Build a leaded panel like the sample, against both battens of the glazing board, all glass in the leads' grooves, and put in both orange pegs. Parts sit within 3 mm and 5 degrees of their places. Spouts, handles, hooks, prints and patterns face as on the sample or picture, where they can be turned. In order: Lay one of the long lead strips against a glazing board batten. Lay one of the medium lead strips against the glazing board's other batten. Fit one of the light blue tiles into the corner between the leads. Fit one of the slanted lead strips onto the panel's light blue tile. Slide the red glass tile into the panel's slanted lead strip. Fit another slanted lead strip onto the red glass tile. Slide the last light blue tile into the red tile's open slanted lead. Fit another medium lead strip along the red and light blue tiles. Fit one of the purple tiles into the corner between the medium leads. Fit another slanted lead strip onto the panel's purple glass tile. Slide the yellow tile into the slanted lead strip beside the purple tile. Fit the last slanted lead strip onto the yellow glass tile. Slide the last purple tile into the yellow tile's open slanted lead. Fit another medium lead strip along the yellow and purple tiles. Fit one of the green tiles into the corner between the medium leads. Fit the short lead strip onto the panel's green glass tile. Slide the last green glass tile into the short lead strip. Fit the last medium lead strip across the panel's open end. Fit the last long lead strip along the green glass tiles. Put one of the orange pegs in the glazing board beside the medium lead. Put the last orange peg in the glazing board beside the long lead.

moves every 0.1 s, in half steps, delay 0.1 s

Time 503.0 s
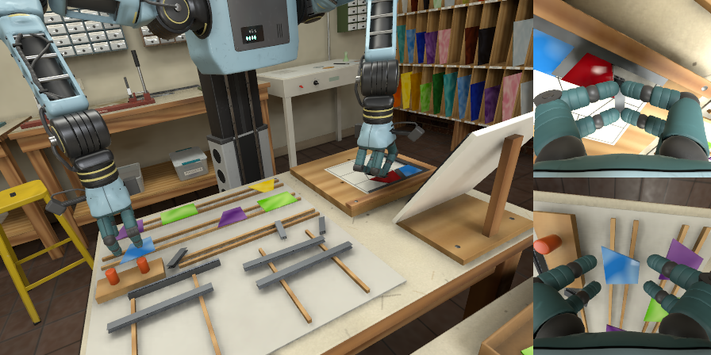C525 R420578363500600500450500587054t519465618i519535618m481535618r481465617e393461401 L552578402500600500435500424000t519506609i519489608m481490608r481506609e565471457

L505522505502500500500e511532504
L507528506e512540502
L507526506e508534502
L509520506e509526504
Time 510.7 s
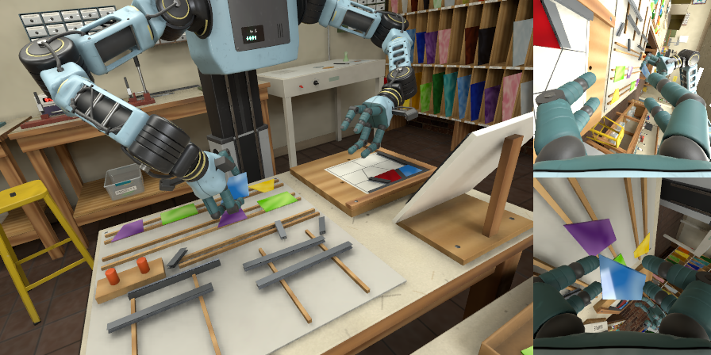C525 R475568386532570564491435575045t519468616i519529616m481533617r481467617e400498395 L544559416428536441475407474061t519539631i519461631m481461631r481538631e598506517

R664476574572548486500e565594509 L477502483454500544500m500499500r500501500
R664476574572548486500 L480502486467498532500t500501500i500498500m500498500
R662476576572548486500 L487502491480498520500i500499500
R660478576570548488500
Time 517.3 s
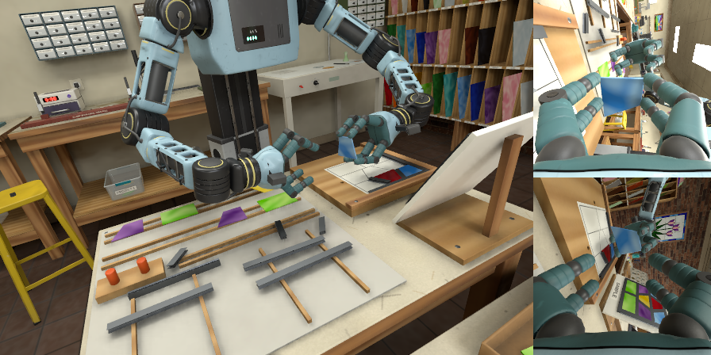C525 R511560393587518547524403492059t519462621i519537621m481538621r481462621e417539425 L540561409412520457474404507049t519532631i519467631m481467631r481533631e588520505

R377500373518562573500 L506508473483560425500
R379500371517564575500 L505510475483560425500
R380502369517564575500 L504512478483560425500
R382500370517564575500 L502514482483560425500
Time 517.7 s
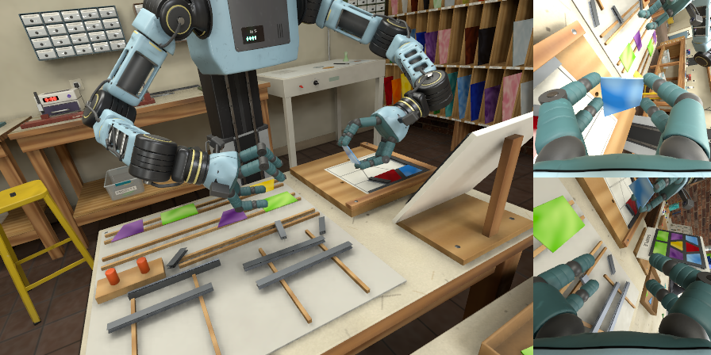C525 R491562372584550521554422469060t519462621i519538621m481538621r481462621e400527422 L540563405417552482445422530049t519532631i519467631m481467631r481533631e588510489

R382500368517564575500e463402429 L501518486483560425500
R384502368517564577500e480398418 L498520489481560425500
R384502366515564577500 L497522493481560425500
R389510373515564577500 L496524497480560427500
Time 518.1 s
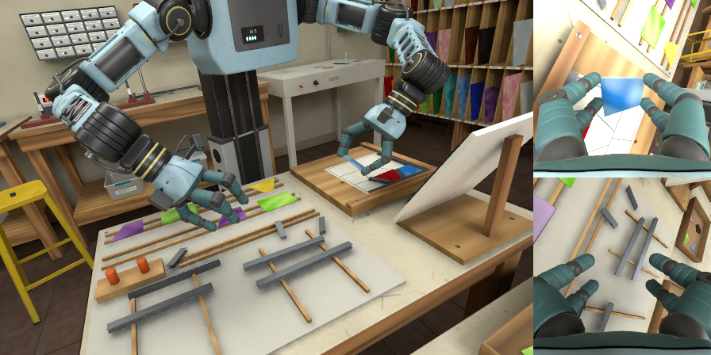C525 R472563350561579503565452441060t519462621i519538621m481538621r481462621e393513412 L541567402441581500434452558049t519532631i519467631m481467631r481533631e584501476

R393524382515564579500 L496526499482560427500
R409544404515562575500 L496524501483558431500
R436564432513558568500 L495522503484552438500
R465570460511546557500 L495518503488542449500
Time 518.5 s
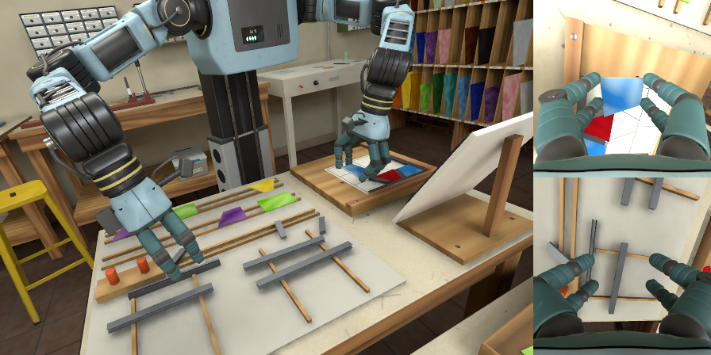C525 R457568334529596498557481420060t519462621i519538621m481538621r481462621e399504398 L541572402473596504442481579049t519532631i519467631m481467631r481533631e580494469

R487564483507534544500 L497514504489530463500
R499546496504520531500 L497508504493520476500
R504528503
hold
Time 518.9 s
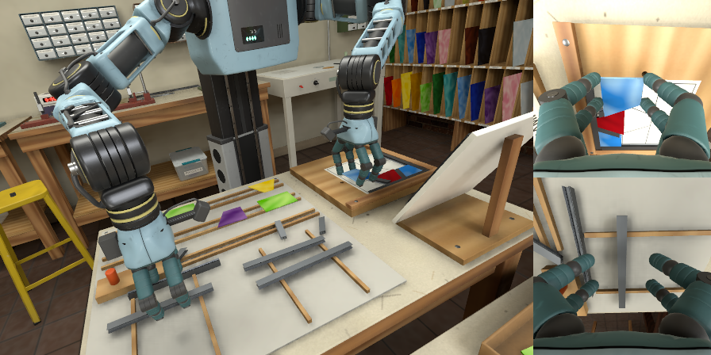C525 R452579329502600500540499408060t519462621i519538621m481538621r481462621e410510393 L541575402498600500457499590049t519532631i519467631m481467631r481533631e576490464

hold
hold
hold
hold
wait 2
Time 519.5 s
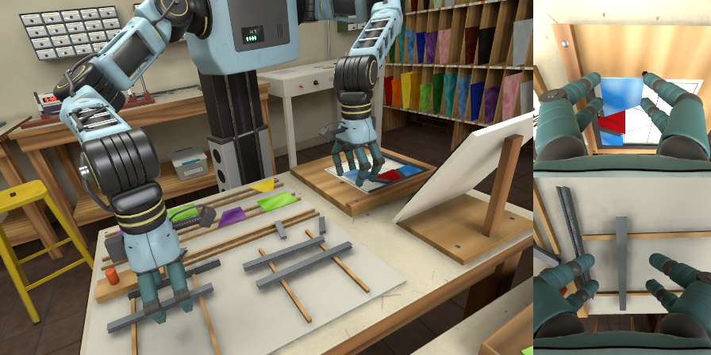C525 R452580329500600500539500408060t519462621i519538621m481538621r481462621e412511393 L541575402500600500458500591049t519532631i519467631m481467631r481533631e575489464

R501496504500502500500 L501500504
hold
hold
L501498504
L501498504
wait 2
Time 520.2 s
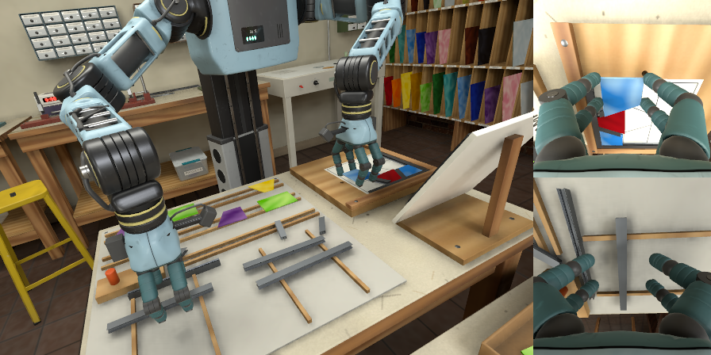C525 R452580329500600500539500408060t519462621i519538621m481538621r481462621e412511393 L541575402500600500458500591049t519532631i519467631m481467631r481533631e575490464

Rt500506495i500491493m500491493r500509493 L499506504
Rt500512489i500488489m500487489r500513489 L499514504500498498500
Rt500512490i500489490 L499522504
Rt500510493i500491493m500491493r500509493 L500524502
Rt500508498i500491497m500492497r500508497 L500522502
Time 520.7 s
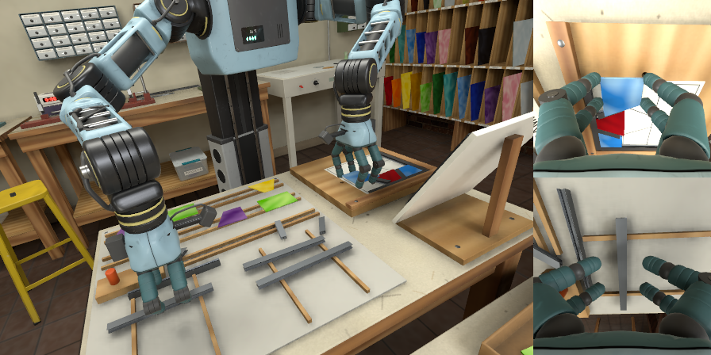C525 R452580329500600500539500408039t519472612i519528612m481527612r481472613e412511393 L541577402500600500458500591049t519532631i519467631m481467631r481533631e575491464

Rt500501499i500498499m500498499r500502499 L500516502
Rt500503498i500496497m500495497r500504497 L500510502
Rt500502499i500498499m500498499r500502499
Rt500504499i500495498m500496498r500505498
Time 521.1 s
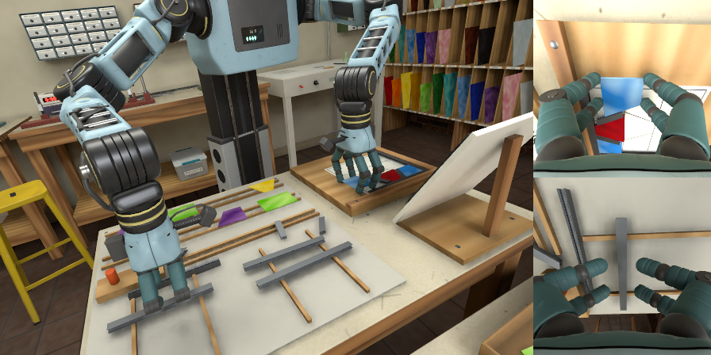C525 R452580329500600500539500408028t519478609i519522609m481522609r481478610e412511393 L541579402501600500457500590049t519532631i519467631m481467631r481533631e574492463

hold
Rt500501500i500499500m500499500r500501500
Rt500500501i500501501m500500501r500500501
R500498502r500499501 L500500502
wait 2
